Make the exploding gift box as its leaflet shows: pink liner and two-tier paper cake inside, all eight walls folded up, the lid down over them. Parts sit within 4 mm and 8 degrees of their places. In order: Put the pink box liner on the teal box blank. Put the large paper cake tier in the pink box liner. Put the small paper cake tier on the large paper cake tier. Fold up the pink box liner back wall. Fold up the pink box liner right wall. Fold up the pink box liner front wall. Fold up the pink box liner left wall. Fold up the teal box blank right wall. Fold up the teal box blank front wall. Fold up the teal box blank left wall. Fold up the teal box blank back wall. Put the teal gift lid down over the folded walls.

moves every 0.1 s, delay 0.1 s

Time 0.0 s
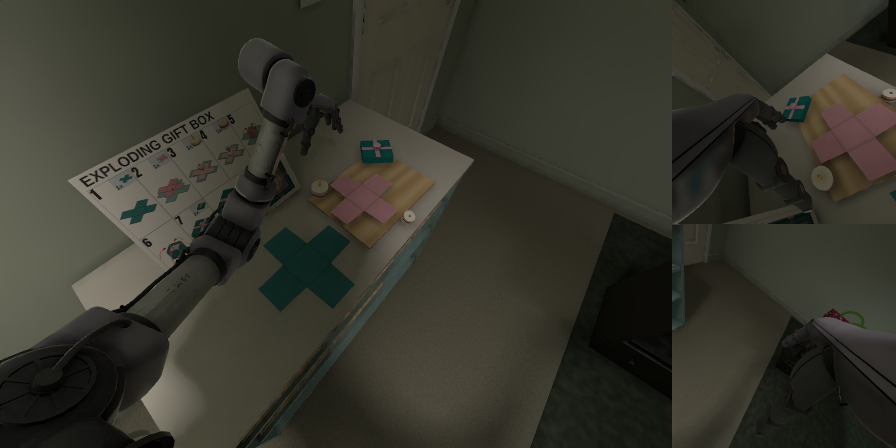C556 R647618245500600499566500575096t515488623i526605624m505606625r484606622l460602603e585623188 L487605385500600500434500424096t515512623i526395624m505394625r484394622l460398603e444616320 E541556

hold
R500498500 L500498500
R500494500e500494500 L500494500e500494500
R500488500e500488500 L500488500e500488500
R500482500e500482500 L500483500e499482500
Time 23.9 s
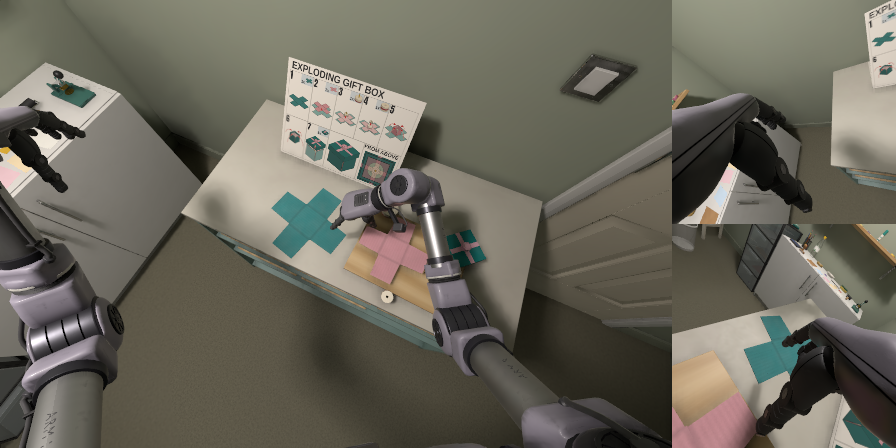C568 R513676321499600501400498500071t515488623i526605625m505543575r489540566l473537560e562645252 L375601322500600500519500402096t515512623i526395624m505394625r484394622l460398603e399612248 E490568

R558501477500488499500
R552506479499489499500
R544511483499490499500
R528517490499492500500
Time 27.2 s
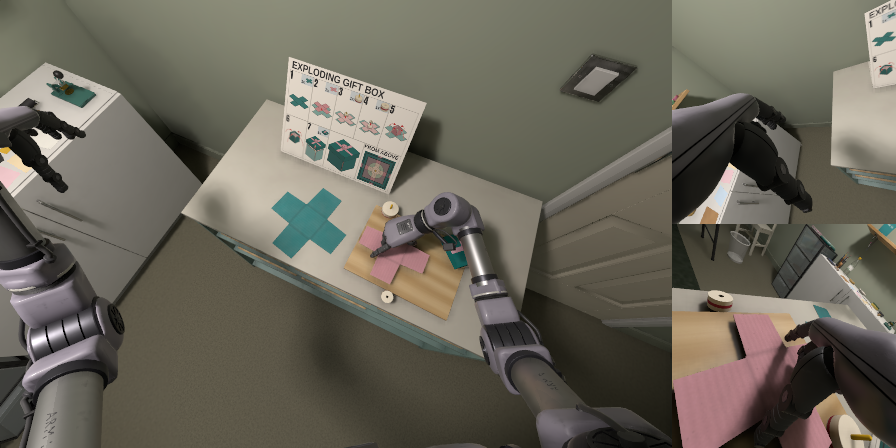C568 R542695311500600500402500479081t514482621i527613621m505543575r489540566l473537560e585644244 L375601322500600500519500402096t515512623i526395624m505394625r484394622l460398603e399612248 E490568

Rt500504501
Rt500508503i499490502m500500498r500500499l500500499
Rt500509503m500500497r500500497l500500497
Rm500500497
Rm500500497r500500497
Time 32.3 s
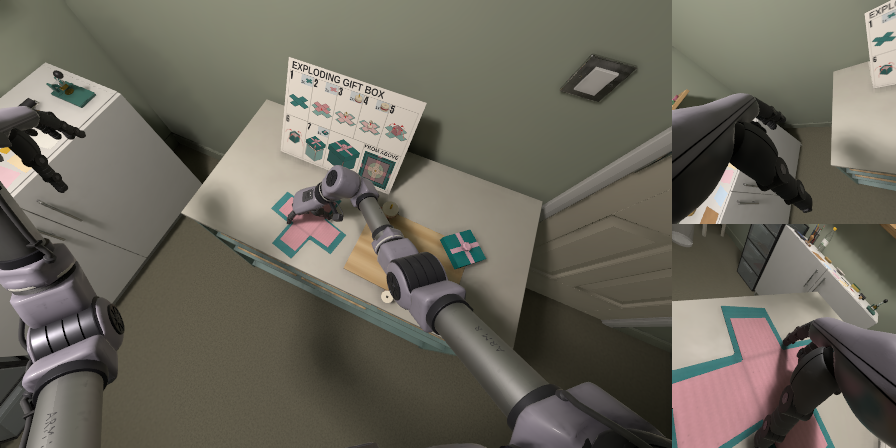C568 R475698335499600499400499497083t513478619i526608623m505544567r488541559l473539553e537627274 L375601322500600500519500402096t515512623i526395624m505394625r484394622l460398603e399612248 E490568

Rt500502501i500501500
R500499500i500505498
R500492500i501506498
R500483500
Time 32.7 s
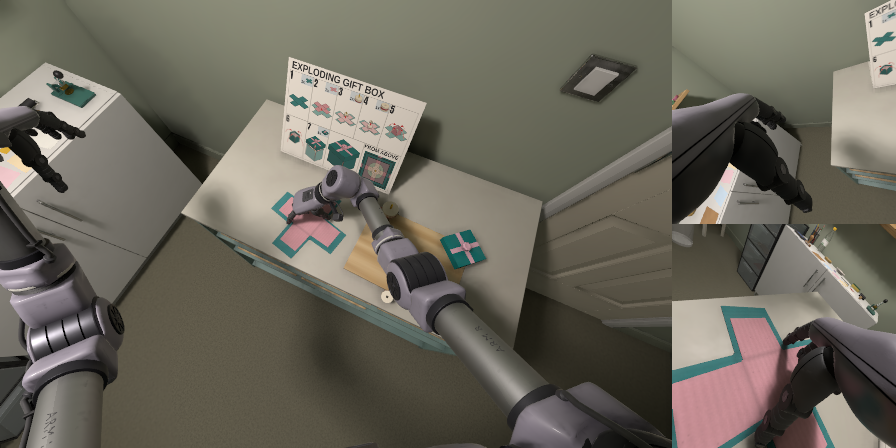C568 R475697335499600499400499497081t513480620i526609623m505544567r488541559l473539553e537627274 L375601322500600500519500402096t515512623i526395624m505394625r484394622l460398603e399612248 E490568

R500474501
R500470500
R500473500
R500481500
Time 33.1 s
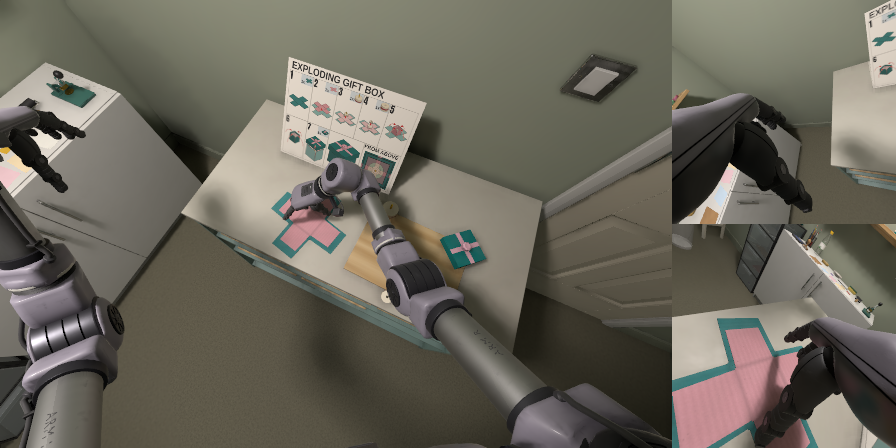C568 R475688335499600500400499497084t513480620i527614621m505544567r488541559l473539553e537630270 L375601322500600500519500402096t515512623i526395624m505394625r484394622l460398603e399612248 E490568

R500490500
hold
hold
hold
Rt500501500i500499500m500499503
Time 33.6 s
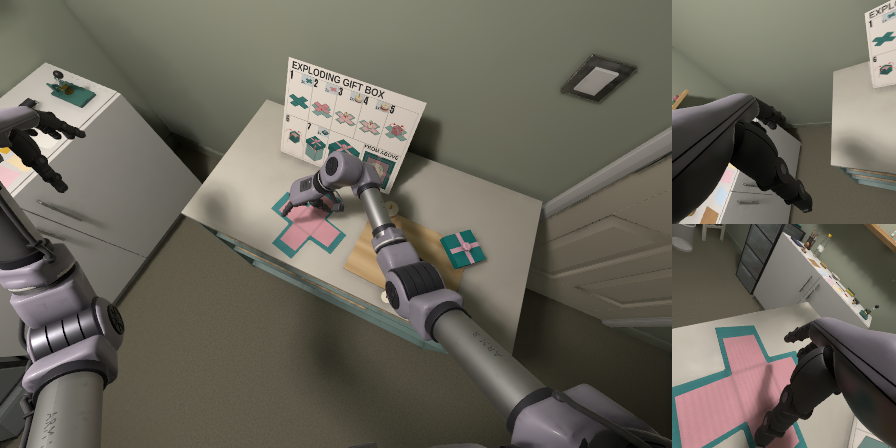C568 R475683335499600499400499497084t513480620i527614621m505544567r488541559l473539553e536630270 L375601322500600500519500402096t515512623i526395624m505394625r484394622l460398603e399612248 E490568

Rt501503502i500496502m500499521r500500501
Rt501506503i499494503m500523550r500500503l500499502
R500499500t502507503i499493503m500548554r500499506l500499504
Rm500561536l500499506
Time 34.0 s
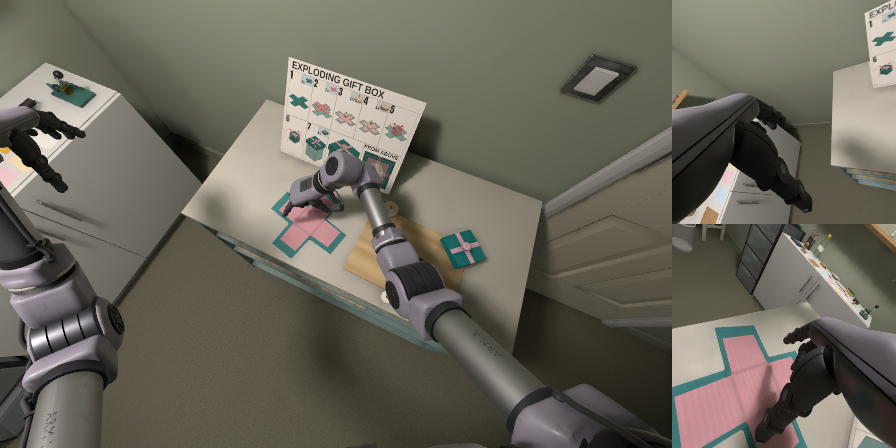C568 R475683335499600499400499497081t514484621i526609623m505550603r488541561l473539554e536630270 L375601322500600500519500402096t515512623i526395624m505394625r484394622l460398603e399612248 E490568

R500500500r500499504
Rm500522500
hold
R500498500t500502501i500495501m500498500
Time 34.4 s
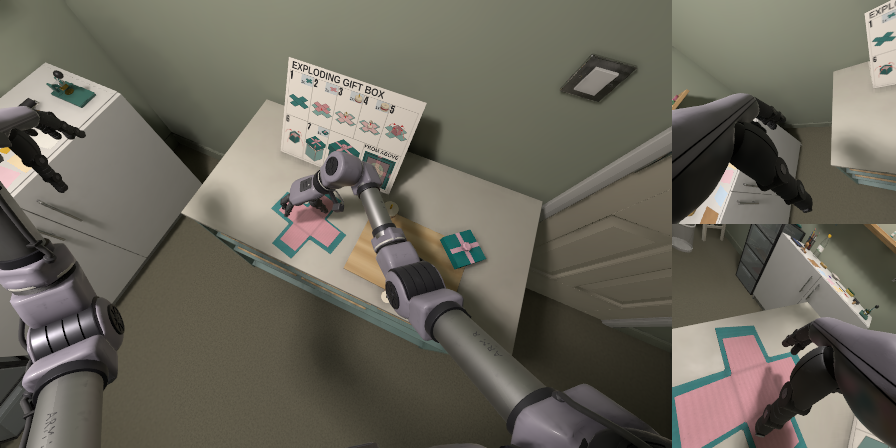C568 R475683335499600499400499497096t515488623i526606624m505604625r489540566l473538559e536630270 L375601322500600500519500402096t515512623i526395624m505394625r484394622l460398603e399612248 E490568

R503489500t500505501i499492501m500493500
R509480501t500508501i499490501m500489500
R527482502500499500500t500511501i499490500m500489500
R546490504500498500500t500512501i500495500m500495500
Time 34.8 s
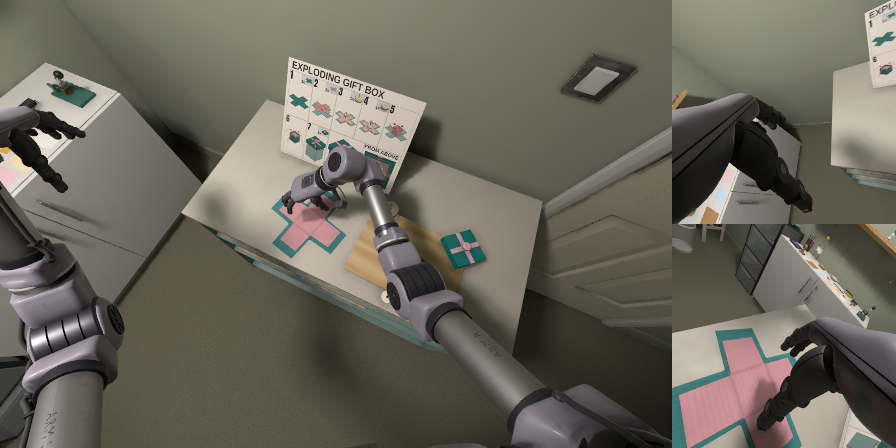C568 R477677335499600500400499497089t515493624i525596626m505597625r489540566l473538559e537631269 L375601322500600500519500402096t515512623i526395624m505394625r484394622l460398603e399612248 E490568

R559497505500498499500i500496500m500495500
R562499506500498499500i500496500m500496500
R564500506t500501498
R565501505500498499500t500505500i499493500m500493499r500500499l500500499
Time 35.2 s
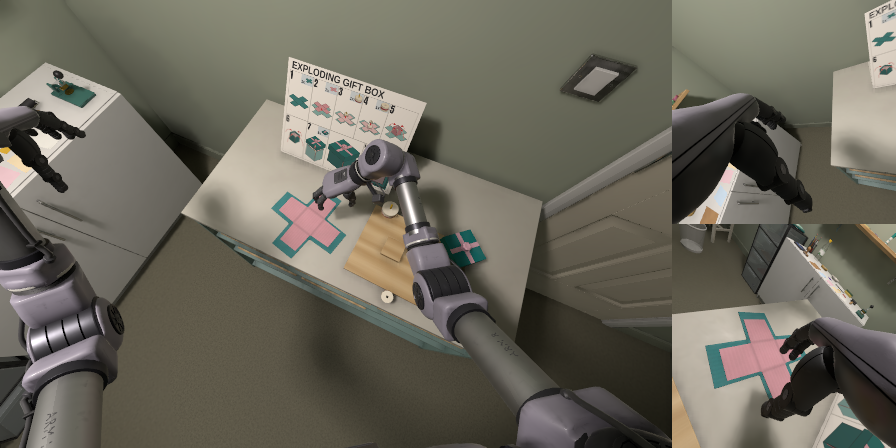C568 R501676338500600500400500494071t515504625i524590625m505590625r489540566l473538559e550634269 L374601322500600500519500402096t515512623i526395624m505394625r484394622l460398603e399612248 E490568

R565501505t500498500i500499500m500499500r500500501l500499500
R564501506500498500500t499500500
R560503506500498500500i500503500r500500501
R553507505
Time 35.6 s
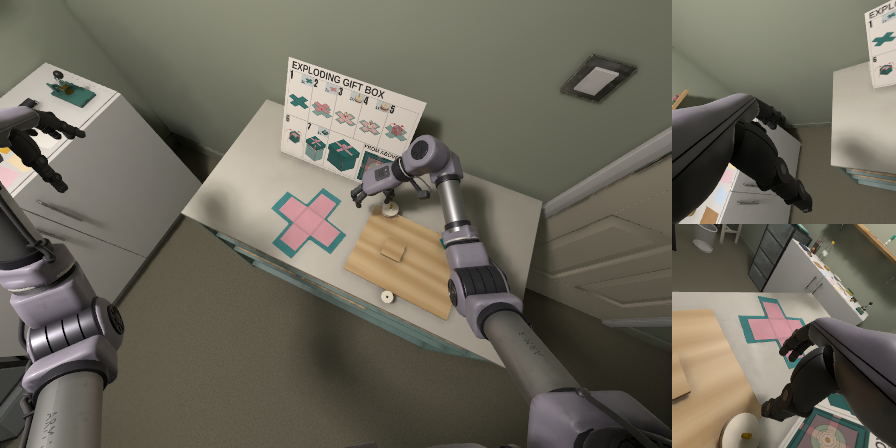C568 R528676341500600501400500492069t515504625i524587625m505588625r489540566l473537559e568634270 L375601322500600500519500402096t515512623i526395624m505394625r484394622l460398603e399612248 E490568

R532513503500499499500
R516518501
R504514500
hold
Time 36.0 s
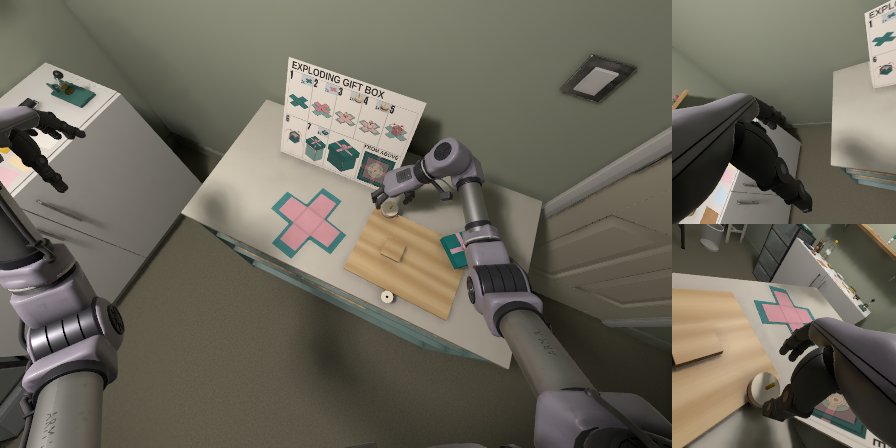C568 R540682342500600500400500490069t515505625i524589626m505588625r489540566l473537559e577632271 L374601322500600500519500402096t515512623i526395624m505394625r484394622l460398603e399613248 E490568

hold
hold
R500508501
R501516503
R501520503
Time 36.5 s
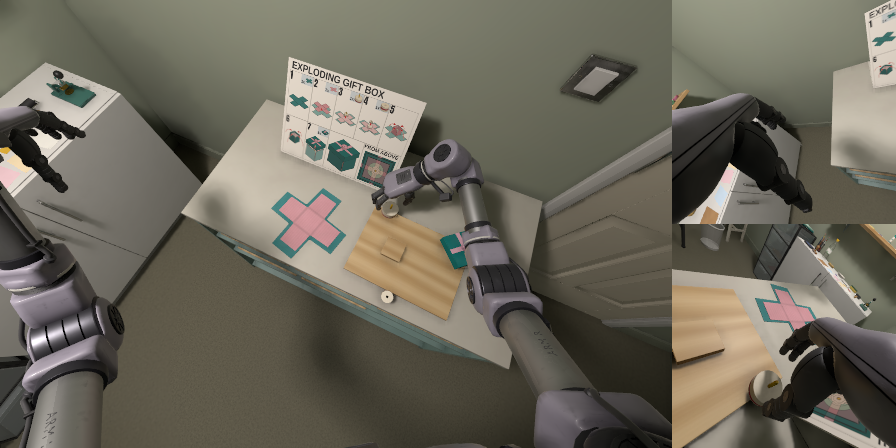C568 R540683342501600500400501490069t515505625i524589626m505588625r489540566l473537559e577632271 L375601322500600500519500402096t515512623i526395624m505394625r484394622l460398603e399612248 E490568

R501520501
R501518500
R501515500500500500500
hold
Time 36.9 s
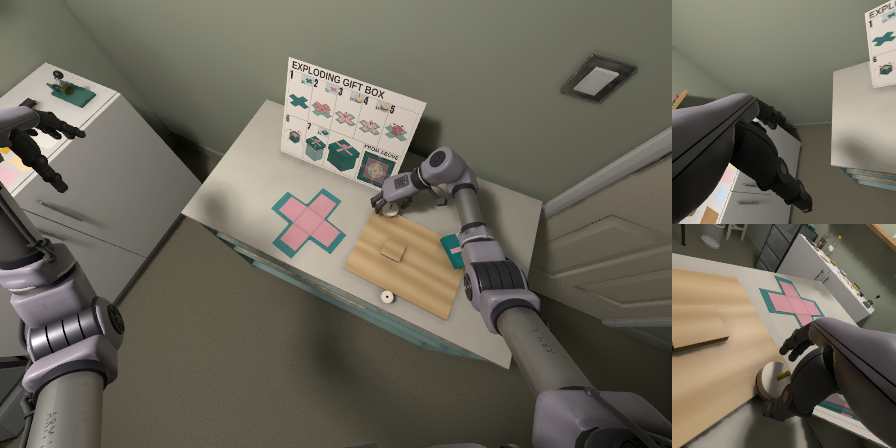C568 R541692342501600500400501490069t515505625i524589626m505588625r489540566l473537559e575631272 L375601322500600500519500402096t515512623i526395624m505394625r484394622l460398603e399613248 E490568

R500503500
hold
hold
Ri500499500m500498500
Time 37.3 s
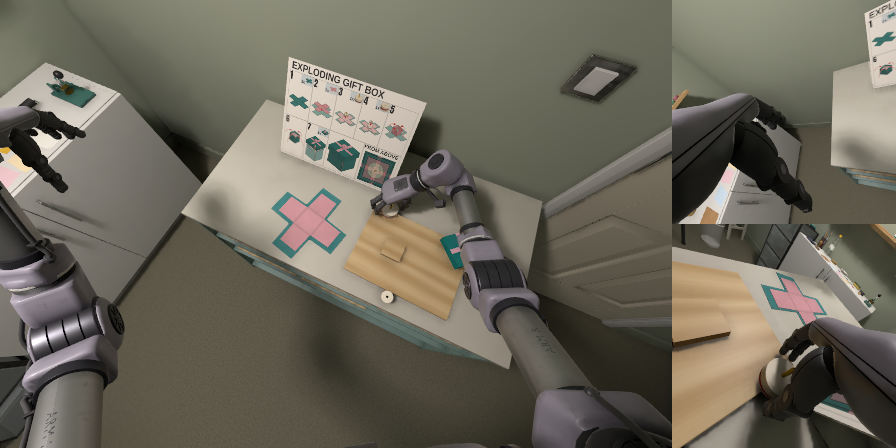C568 R541694342501600500400501490069t515505625i524589626m505588625r489540566l473537559e575630272 L375601322500600500519500402096t515512623i526395624m505394625r484394622l460398603e399613248 E490568

Rt500503500i500495500m500495500
Rt500507500i499492500m500491500
Rt500510500i499490500m500490500
Rt500510500i500495500m500495500
Rt500508500i500495500m500495500
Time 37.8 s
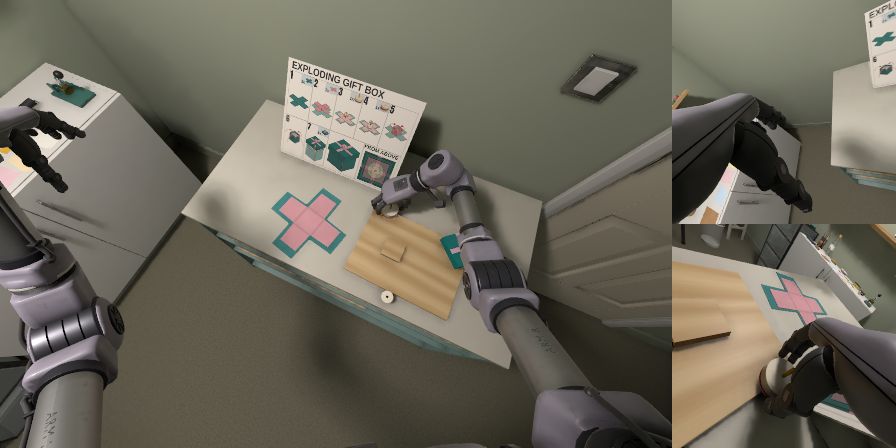C568 R541694342501600500400501490055t515510625i524581626m505580625r489540566l473537559e575631272 L375601322500600500519500402096t515512623i526395624m505394625r484394622l460398603e399612248 E490568

Rt500502500i500496500
Ri500498500m500498500
Rt501505499i500498500m500497499r500500497l500501498
Rt501507499l500500497
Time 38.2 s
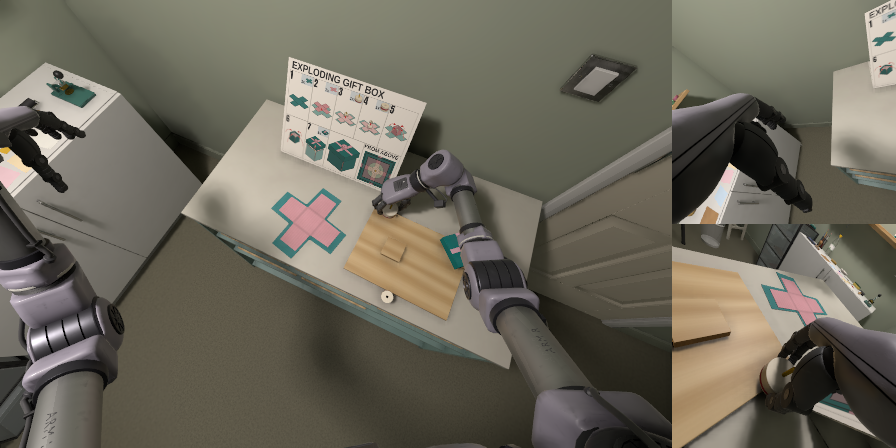C568 R541694342501600500400501490048t514514625i523577626m505577626r489540566l473537559e575631272 L375601322500600500519500402096t515512623i526395624m505394625r484394622l460398603e399612248 E490568

Rt501508499i500496499m500495499r500500497
Rr500500497l500500498
Rt500507499i500495499m500494499r500500497l500500498
Ri500496500m500495499r500500497l500500498
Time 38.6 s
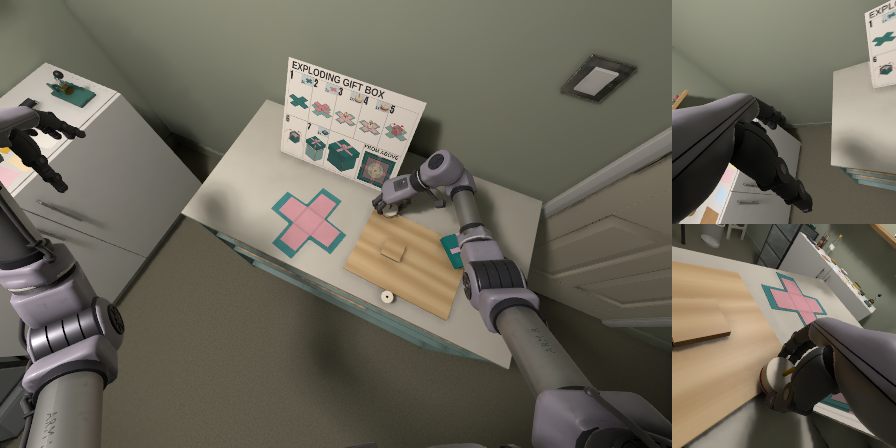C568 R541694342501600500400501490046t515515624i523576625m505576625r489540562l473537556e575631272 L375601322500600500519500402096t515512623i526395624m505394625r484394622l460398603e399612248 E490568

hold
R500498500i500497500r500501498l500501498
R500488500
R499476500
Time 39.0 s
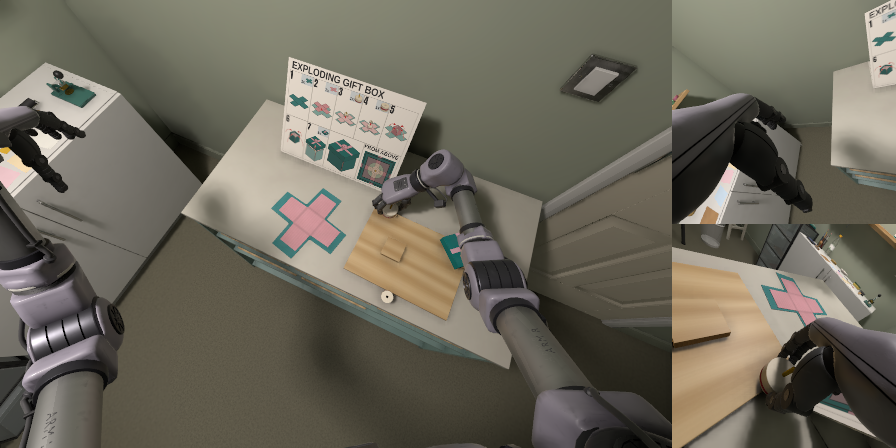C568 R541693342501600500400501490046t515515624i523576625m505576625r489540559l473538554e575631272 L375601322500600500519500402096t515512623i526395624m505394625r484394622l460398603e399612248 E490568

R496463500r500501498l500501499
R488458499
R468469496499501501500
R447484493
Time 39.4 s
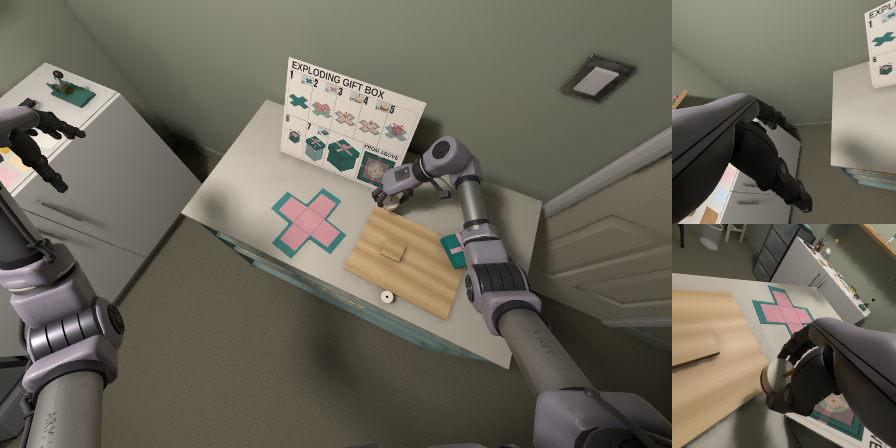C568 R537678342501600501400501491045t515515624i523575625m505576625r488542557l473539553e576631271 L375602322500600500519500402096t515512623i526395624m505394625r484394622l460398603e399612248 E490568

R436497490499501500500
R433499491500501500500
R433499491
R434499492500501501500
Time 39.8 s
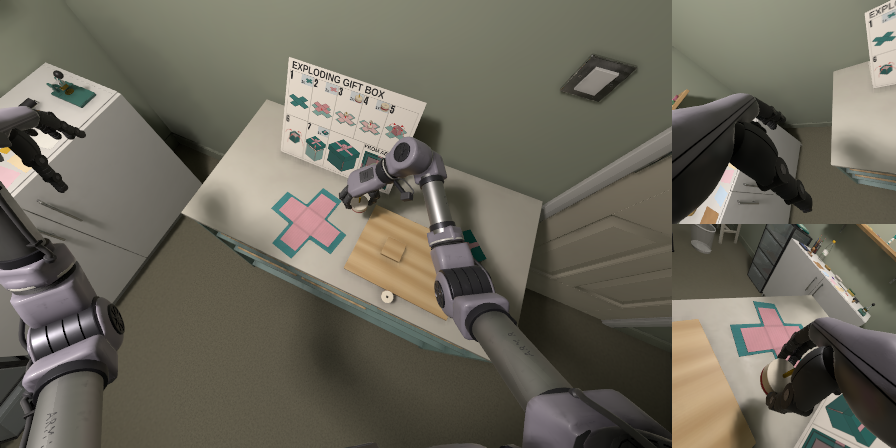C568 R511676338501600500400501492045t515515624i523575625m505576625r488542557l473539553e562634270 L375601322500600500519500402096t515512623i526395624m505394625r484394622l460398603e399612248 E490568

R433500491500502501500
R437502492
R445511493
R457520495500501500500
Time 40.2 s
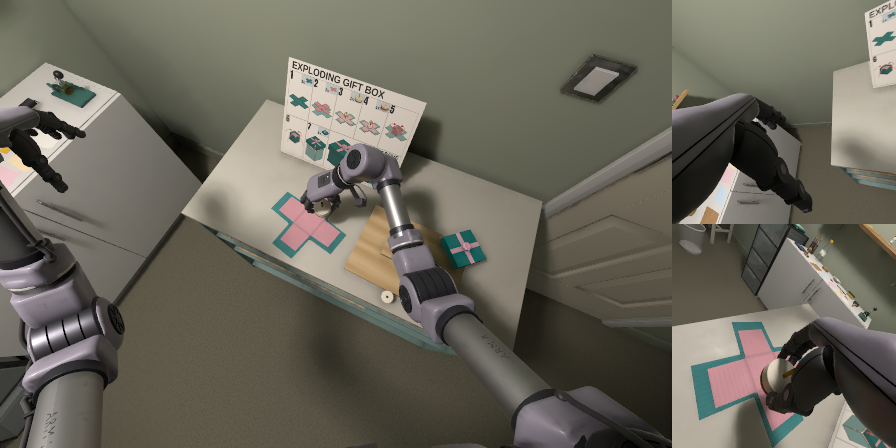C568 R484677334500600500400500494045t515515624i523575625m505576625r488542557l473539553e544634268 L375601322500600500519500402096t515512623i526395624m505394625r484394622l460398603e399612248 E490568

R475526496
R490525498
R499516500
hold
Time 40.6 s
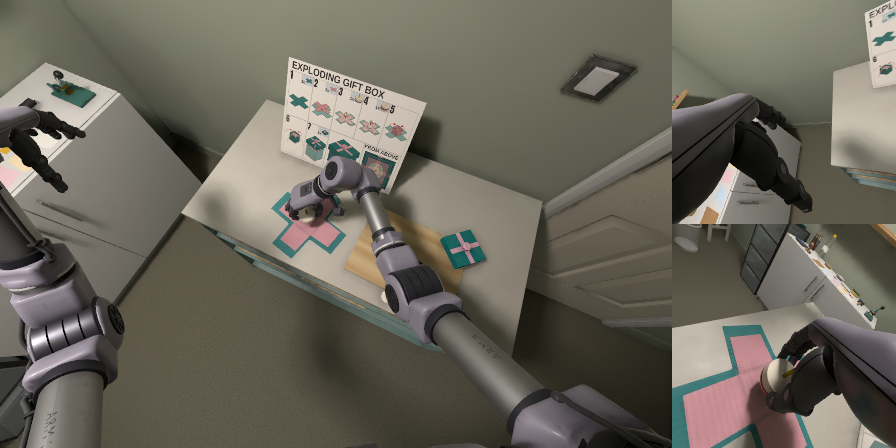C568 R475686333500600499400500495045t515515624i523575625m505576625r488542557l473539553e536631268 L375602322500600500519500402096t515512623i526395624m505394625r484394622l460398603e399612248 E490568

hold
hold
R502510500501500500500
R502518500
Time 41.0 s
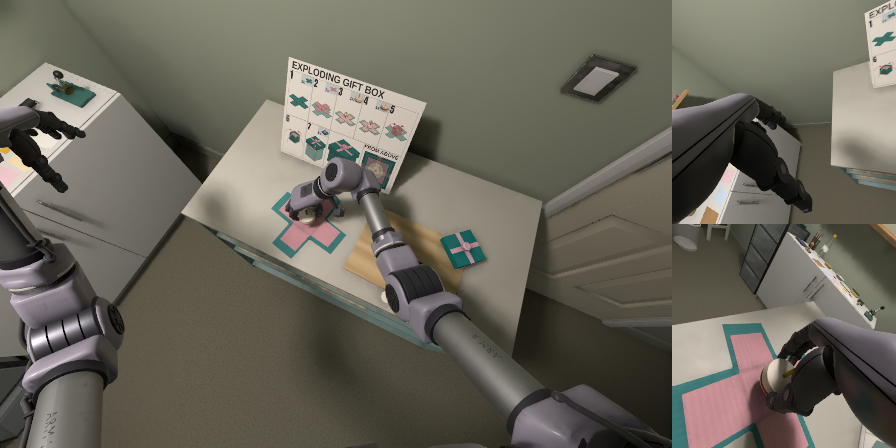C568 R475687333500600500400500495045t515515624i523575625m505576625r488542557l473539553e536631269 L375601322500600500519500402096t515512623i526395624m505394625r484394622l460398603e399613248 E490568

R502521500
R501516501
R500510501
R500504500
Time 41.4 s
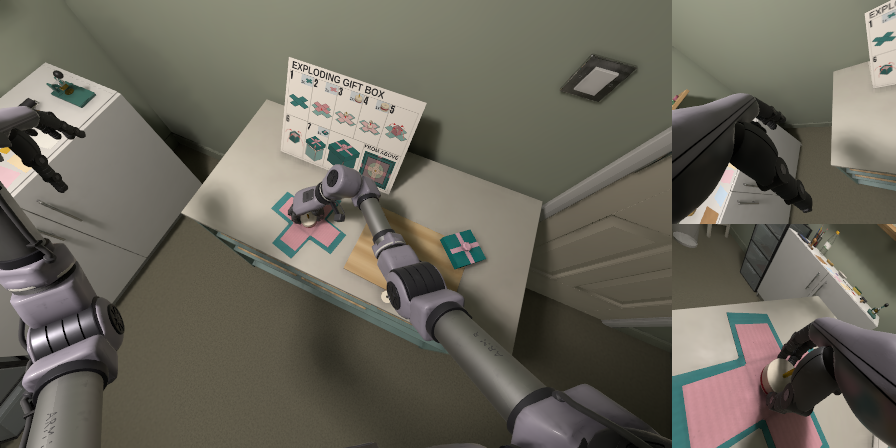C568 R476695333500600500400500495045t515515624i523575625m505576625r488542557l473539553e537631270 L375601322500600500519500402096t515512623i526395624m505394625r484394622l460398603e399613248 E490568

R500501500500501500500
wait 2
Rt500506500i500499500m500497500
Rt500502500m500499500
Rt500499500i500501500m500501500
hold
Rt500499500i500501500m500501500
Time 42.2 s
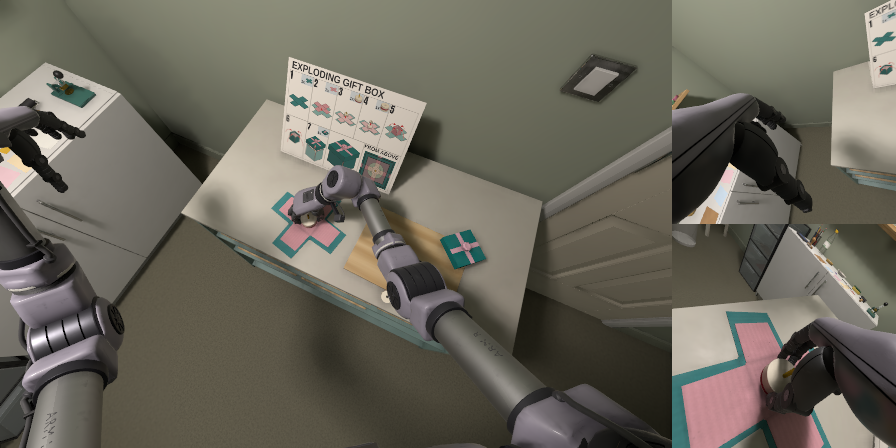C568 R476695333500600501400500496047t515514624i523576625m505577625r488542557l473539553e537631270 L375602322500600500519500402096t515512623i526395624m505394625r484394622l460398603e399613248 E490568

Rt500499500i500501500m500501500
Rt500497500i500503500m500503500
Rt500494500i501508500m500507500r500499503l500499502
Ri501508500m500507500r500499505l500499504
Rt500497500r500499506l500499505
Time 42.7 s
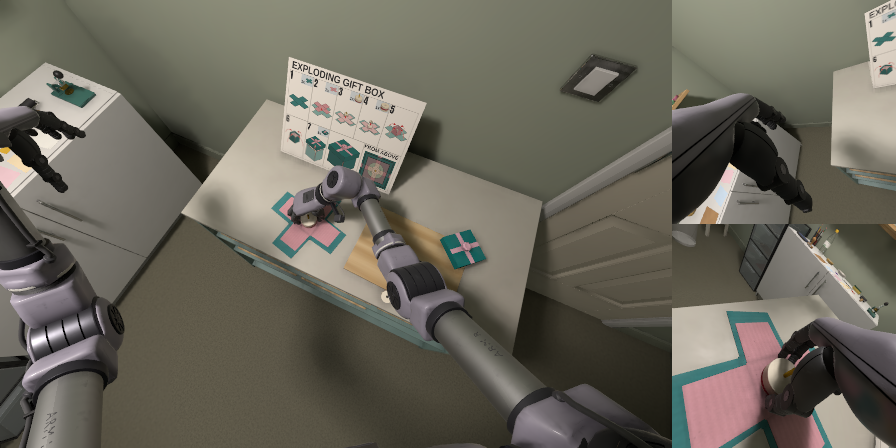C568 R476695333500600500400500496054t515511624i523580625m505580625r488541558l473539553e537631270 L375601322500600500519500402096t515512623i526395624m505394625r484394622l460398603e399612248 E490568

Rr500499505l500499504
Rr500500504l500500503
Rl500500502
hold
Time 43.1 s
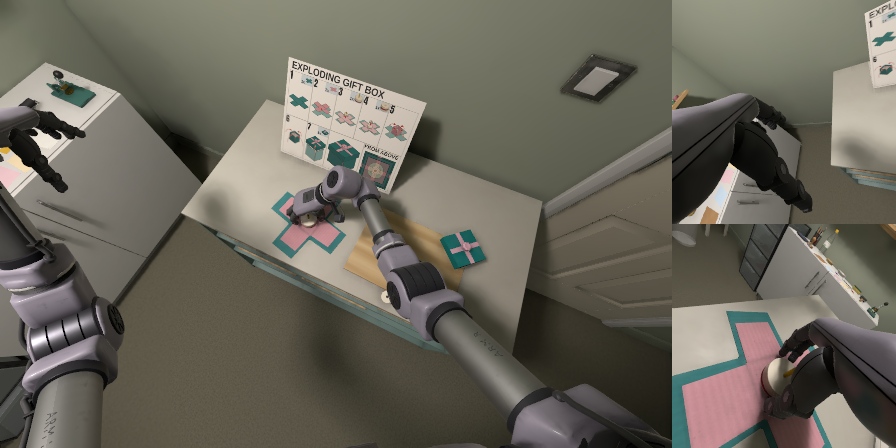C568 R476695333500600500400500496062t515508624i524585625m505585625r489540564l473537558e537631270 L375601322500600500519500402096t515512623i526395624m505394625r484394622l460398603e399612248 E490568

Rr500500501
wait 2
R500488500t500504500i500497500m500496500
R501474499501500500500t500505500i500495500m500495500
R505460494m500495500
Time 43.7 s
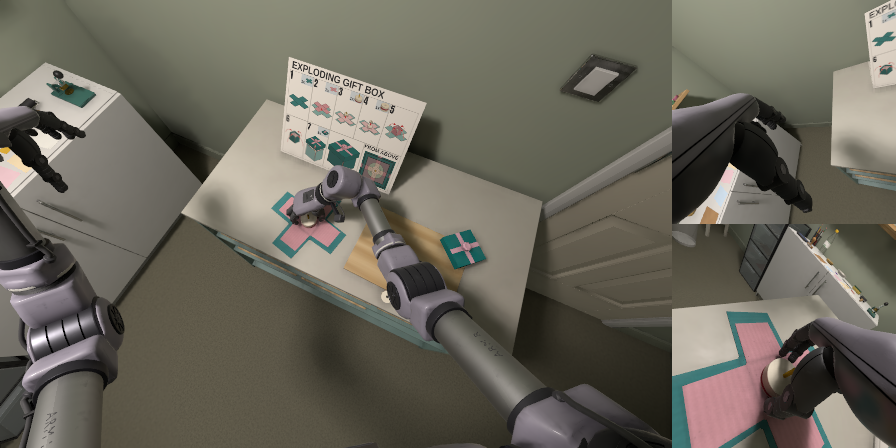C568 R476694333500600500400500496061t515508624i524585625m505585625r489540566l473538559e537631269 L375601322500600500519500402096t515512623i526395624m505394625r484394622l460398603e399612248 E490568

R511457485502500499500t501504500i500498500m500498500
R523467472503501498500t501516498i499492499m500492498r500500498l500500498
R534481458504502497500t500502500i500499500m500499500r500499500l500499500
R542494450504502497500l500500501
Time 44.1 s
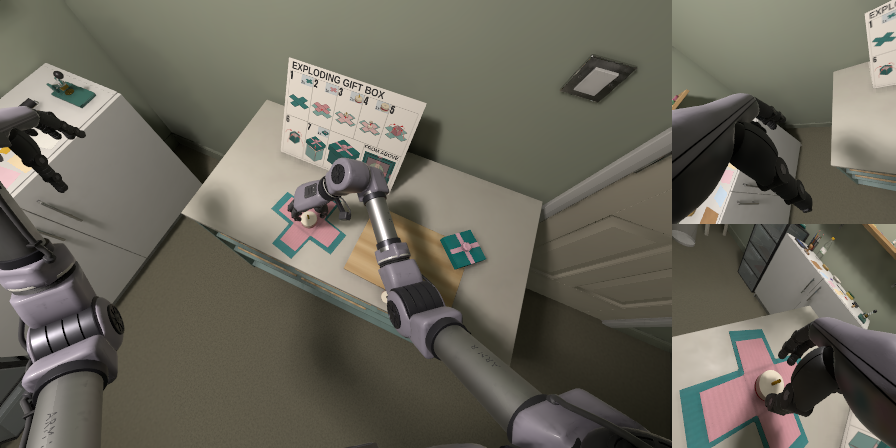C568 R481677328501600505400501497048t515516624i523579625m505579625r489540566l473538559e538639259 L374601323500600500519500402096t515512623i526395624m505394625r484394622l460398603e399612248 E490568

R545499448504502497500t500493501r500500501l500500501
R545501448504502497500i500501500
R545502448504503497500
R545502447505503497500
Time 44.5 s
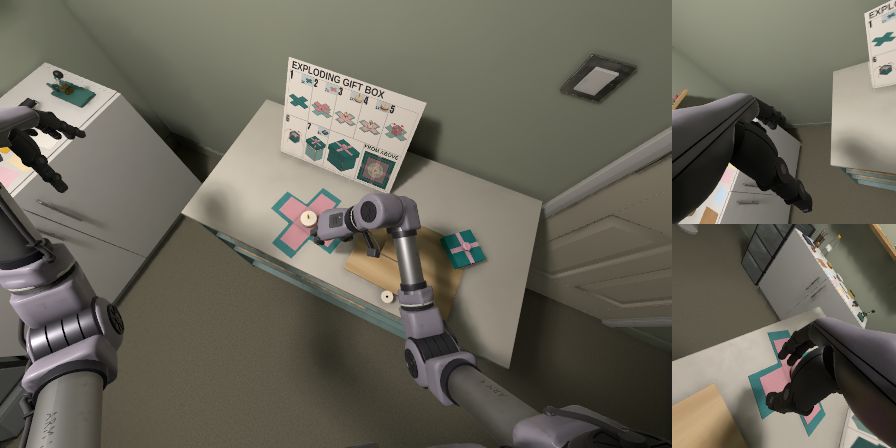C568 R499676308505599512400505501049t515515625i523579625m505579625r489540566l473538559e549650236 L375601322500600500519500402096t515512623i526395624m505394625r484394622l460398603e399612248 E490568

R546502447505502497500
R545501447505502497500
R545502449504502497500
R540508454504503497500
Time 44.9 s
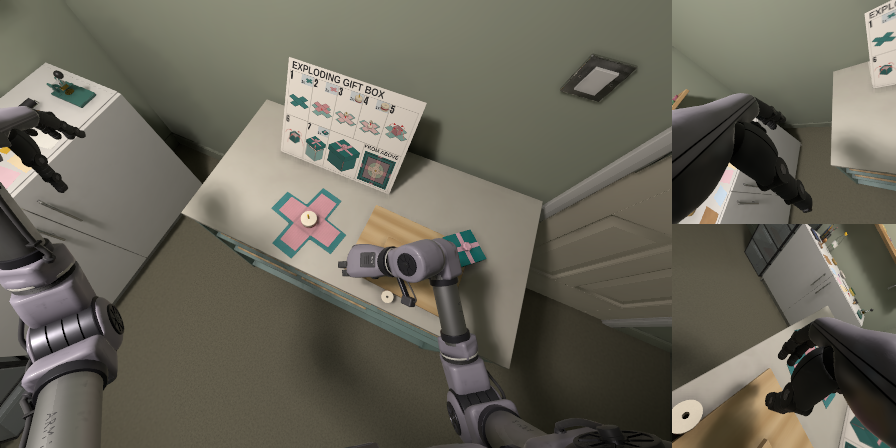C568 R518676287509598520400508505050t515515625i523579625m505579625r489540566l473538559e570652212 L375601322500600500519500402096t515512623i526395624m505394625r484394622l460398603e399612248 E490568

R534515460504502498500
R521522474503501499500
R509523489501501499500
R502516498
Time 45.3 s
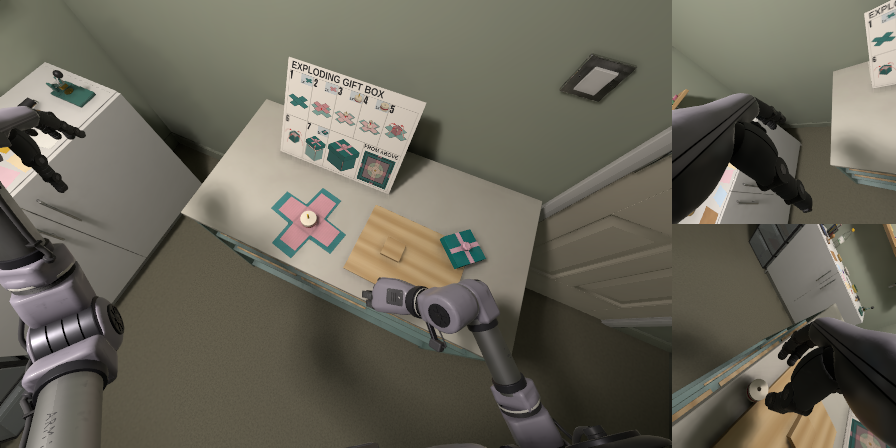C568 R532681271512596525401510508050t515515625i523579625m505579625r489540566l473538559e593643194 L375602322500600500519500402096t515512623i526395624m505394625r484394622l460398603e399612248 E490568

hold
hold
hold
R502507503501500500500
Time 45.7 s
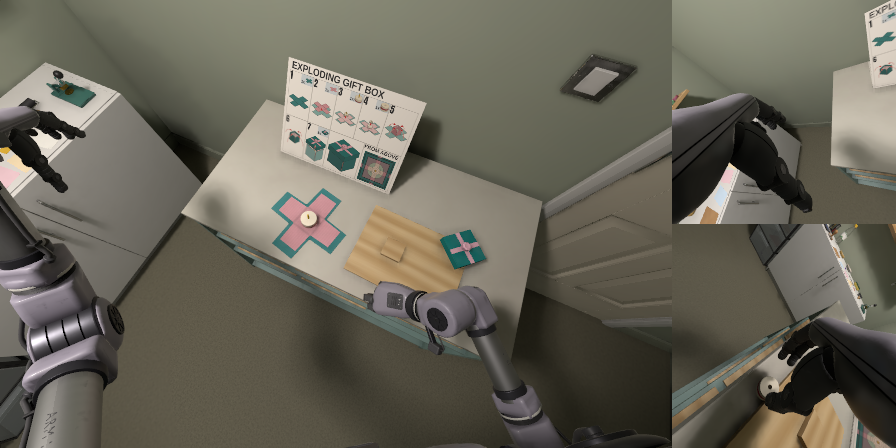C568 R533685270513596525401511509050t515515625i523579625m505579625r489540566l473538559e592642192 L375602322500600500519500402096t515512623i526395624m505394625r484394622l460398603e399612248 E490568

R505515506502500501500
R505519507
R504518506501500501500
R502516505
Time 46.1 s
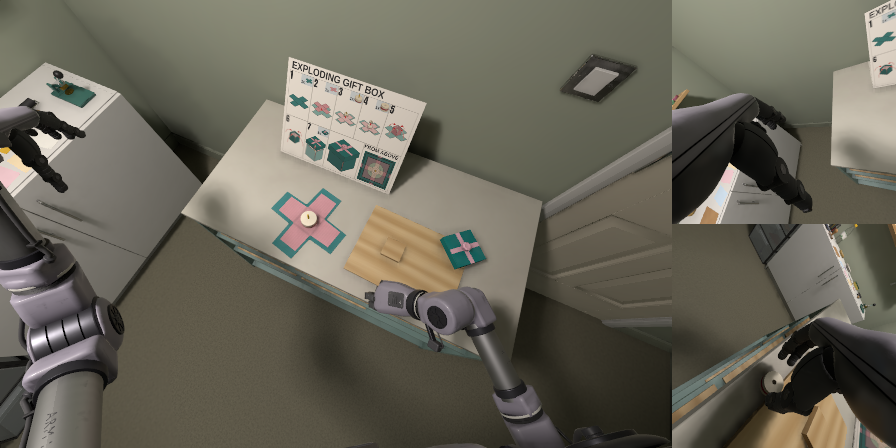C568 R534690272512596526401510509050t515515625i523579625m505579625r489540566l473538559e593642192 L375602322500600500519500402096t515512623i526395624m505394625r484394622l460398603e399612248 E490568

R503514504
R502508503
R500503501
hold
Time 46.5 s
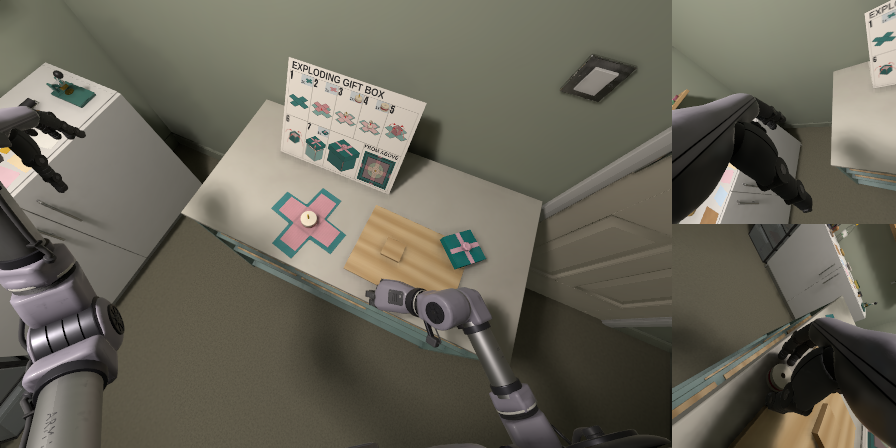C568 R535695274512596527401509509050t515515625i523579625m505579625r489540566l473538559e592643193 L375601322500600500519500402096t515512623i526395624m505394625r484394622l460398603e399612248 E490568

hold
Rt500503500i500498500m500498500
Rt500506500i500495500m500495500
Rt500509500i499492500m500491500
Rt500511500i499490500m500489500
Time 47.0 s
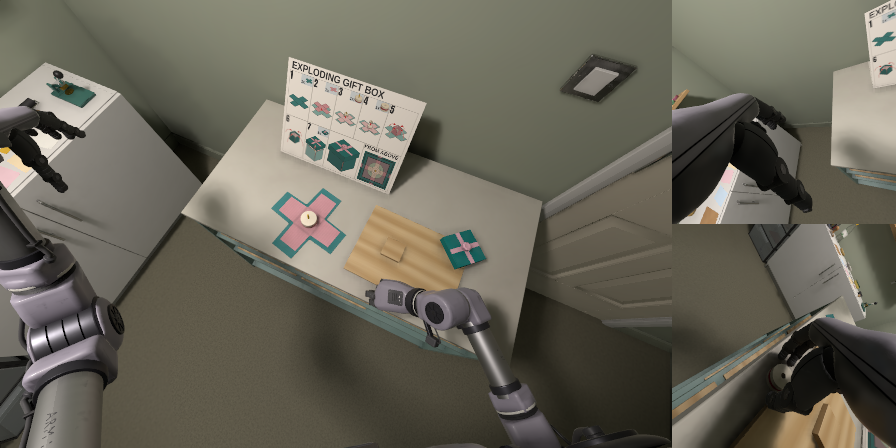C568 R535696274512596527401509509046t515517625i523577625m505577625r489540566l473538559e591643193 L375601322500600500519500402096t515512623i526395624m505394625r484394622l460398603e399612248 E490568

Rt500504500i500495500m500496500
Rt500505499i500497500m500498499r500500499l500500499
Rt500506498i500498499m500497498r500500497l500500497
hold
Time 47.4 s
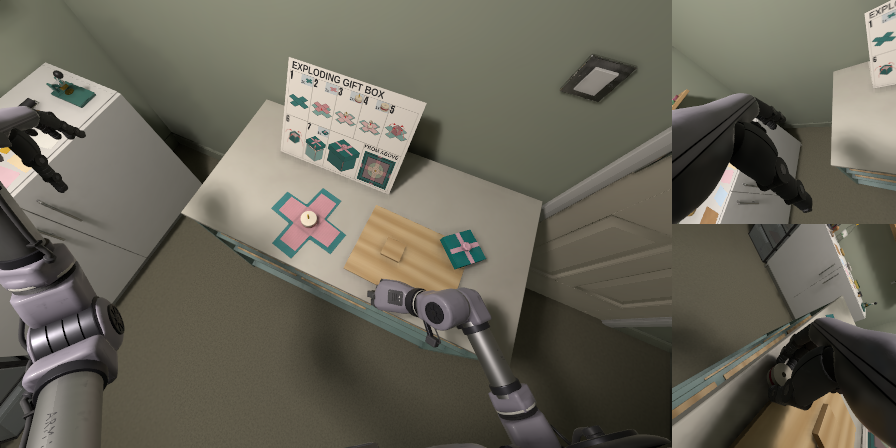C568 R535696274512596527401509509030t515524625i522569625m505570625r489540566l473538559e591643193 L375601322500600500519500402096t515512623i526395624m505394625r484394622l460398603e399612248 E490568

Rt500506499i500497499m500495499r500500497
Rr500500497l500500498
Rl500500498
R500498500i500498500r500500497l500500498
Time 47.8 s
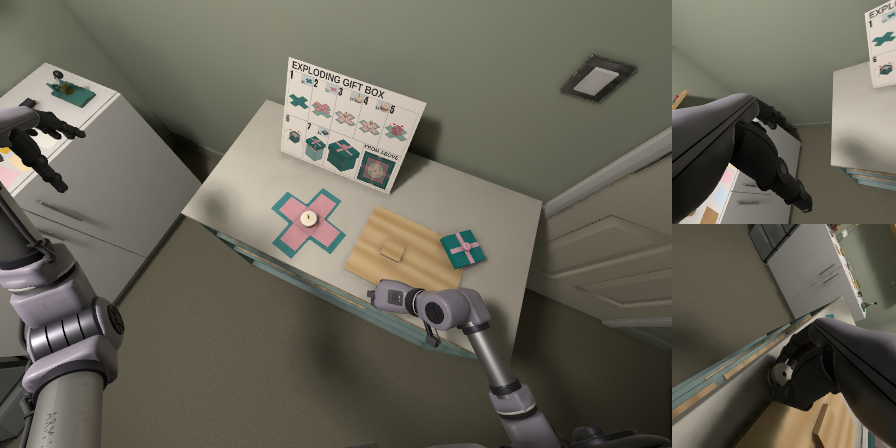C568 R535696274512596527401509509028t515526624i522568625m505569625r489540562l473538556e591643193 L375601322500600500519500402096t515512623i526395624m505394625r484394622l460398603e399612248 E490568

R500489498m500497499r500500497l500501498
R499477497
R498464499499499500500
R494457505r500501499l500501499
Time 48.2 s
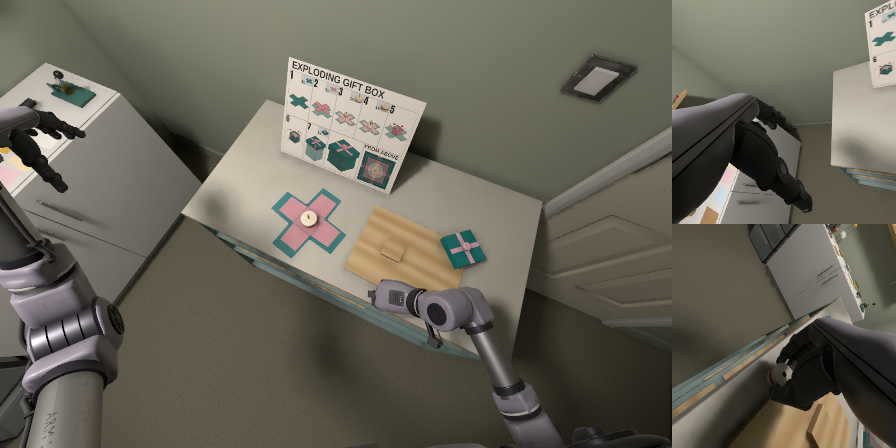C568 R535691273512596527401509509028t515526624i522568625m505569625r489540559l473538554e593642193 L375601322500600500519500402096t515512623i526395624m505394625r484394622l460398603e399612248 E490568

R482464520497498501500
R468477534495498502500
R458490545494498502500
R454496549494497502500
